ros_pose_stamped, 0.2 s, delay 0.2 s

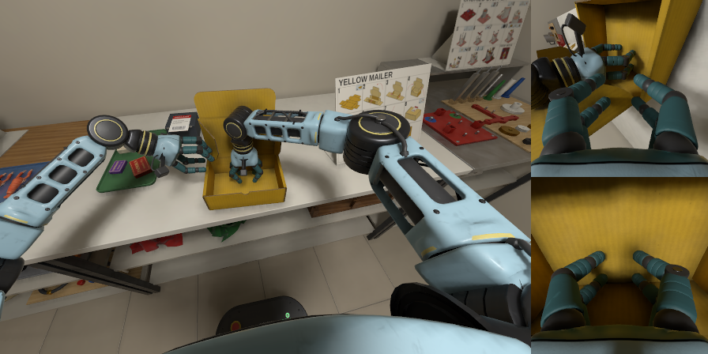R 538 -21 18, 3 -1 -100, 11 99 0, 35, tips 18 -26 131, 19 25 131, -19 26 131, -19 -26 131. L 532 97 128, 12 -78 -62, 4 63 -78, 36, tips 18 26 131, 19 -26 131, -19 -21 130, -19 26 131. Base. Head -10 50. Camera 125 -11 503, 63 -12 -77, -18 -98 0
right_pose: {position: {x: 0.5381, y: -0.0209, z: 0.0180}, orientation: {x: 0.054, y: 0.998, z: -0.002, w: 0.013}}
right_gripper: {position: 0.0354}
right_thumb: {thumb_x: 0.0183, thumb_y: -0.0263, thumb_z: 0.1310}
right_index: {index_x: 0.0186, index_y: 0.0253, index_z: 0.1308}
right_middle: {middle_x: -0.0186, middle_y: 0.0263, middle_z: 0.1313}
right_ring: {ring_x: -0.0186, ring_y: -0.0257, ring_z: 0.1309}
left_pose: {position: {x: 0.5321, y: 0.0974, z: 0.1277}, orientation: {x: -0.009, y: 0.899, z: -0.432, w: 0.065}}
left_gripper: {position: 0.0364}
left_thumb: {thumb_x: 0.0182, thumb_y: 0.0263, thumb_z: 0.1314}
left_index: {index_x: 0.0186, index_y: -0.0263, index_z: 0.1309}
left_middle: {middle_x: -0.0186, middle_y: -0.0209, middle_z: 0.1299}
left_ring: {ring_x: -0.0186, ring_y: 0.0258, ring_z: 0.1310}
base: {forward: 0.0000, left: 0.0000, turn_left: 0.000}
head: {pan: -0.182, tilt: 0.878}

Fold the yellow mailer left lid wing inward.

right_pose: {position: {x: 0.5379, y: -0.0217, z: 0.0062}, orientation: {x: 0.050, y: 0.999, z: -0.002, w: 0.018}}
right_gripper: {position: 0.0382}
right_thumb: {thumb_x: 0.0177, thumb_y: -0.0253, thumb_z: 0.1316}
right_index: {index_x: 0.0186, index_y: 0.0287, index_z: 0.1323}
right_middle: {middle_x: -0.0186, middle_y: 0.0264, middle_z: 0.1313}
right_ring: {ring_x: -0.0186, ring_y: -0.0256, ring_z: 0.1309}
left_pose: {position: {x: 0.5665, y: 0.0624, z: 0.1290}, orientation: {x: -0.022, y: 0.896, z: -0.433, w: 0.095}}
left_gripper: {position: 0.0357}
left_thumb: {thumb_x: 0.0187, thumb_y: 0.0265, thumb_z: 0.1318}
left_index: {index_x: 0.0186, index_y: -0.0256, index_z: 0.1309}
left_middle: {middle_x: -0.0186, middle_y: -0.0295, middle_z: 0.1312}
left_ring: {ring_x: -0.0186, ring_y: 0.0258, ring_z: 0.1311}
base: {forward: -0.0001, left: 0.0000, turn_left: 0.000}
